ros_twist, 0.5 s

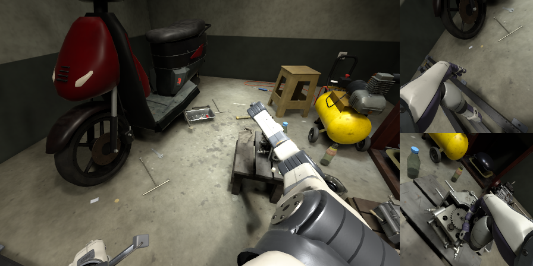R 351 -808 339, -1 -9 -100, -63 -77 7, 1, tips 17 35 106, 19 55 108, 7 45 64, -10 42 57, -22 41 52. L 382 11 347, 0 0 -100, -100 0 0, 96, tips 15 12 123, 21 -106 124, 4 -106 125, -13 -107 122, -28 -104 102. Base. Camera 113 -61 888, 58 -56 -59, -69 -72 0

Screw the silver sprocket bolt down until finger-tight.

right_twist: {linear: {x: 0.001, y: -0.006, z: 0.001}, angular: {x: 0.02, y: 0.15, z: 1.63}}
right_gripper: {position: 0.005}
right_thumb: {thumb_x: 0.000, thumb_y: -0.011, thumb_z: 0.002}
right_index: {index_x: -0.001, index_y: 0.012, index_z: 0.002}
right_middle: {middle_x: 0.000, middle_y: -0.001, middle_z: 0.000}
right_ring: {ring_x: 0.000, ring_y: -0.001, ring_z: 0.001}
right_little: {little_x: 0.000, little_y: 0.000, little_z: 0.000}
left_twist: {linear: {x: 0.000, y: 0.000, z: 0.000}, angular: {x: 0.00, y: 0.00, z: 0.00}}
left_gripper: {position: 0.096}
left_thumb: {thumb_x: 0.000, thumb_y: 0.000, thumb_z: 0.000}
left_index: {index_x: 0.000, index_y: 0.000, index_z: 0.000}
left_middle: {middle_x: 0.000, middle_y: 0.000, middle_z: 0.000}
left_ring: {ring_x: 0.000, ring_y: 0.000, ring_z: 0.000}
left_little: {little_x: 0.000, little_y: 0.000, little_z: 0.000}
cmd_vel: {linear: {x: 0.000, y: 0.000}, angular: {z: 0.000}}
